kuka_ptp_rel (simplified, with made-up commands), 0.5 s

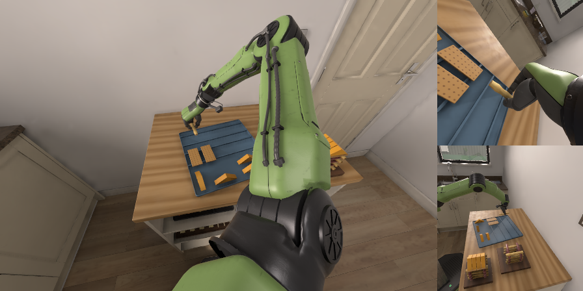R joints -42 126 86 31 73, 537 -423 84, 20 -17 -97, 54 84 -3, 4, tips 15 32 125, 16 58 126, 6 44 67, -10 42 60. Torso joints 653. Base. Head -52 46. Camera 99 -64 529, 43 -55 -72, -79 -61 0

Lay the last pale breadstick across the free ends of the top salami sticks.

PTP_REL {A1 0.05, A2 0.02, A3 0.06, A4 -0.03, A5 0.04}
GRIP(0.0)
SET_torso({t1 50.1})
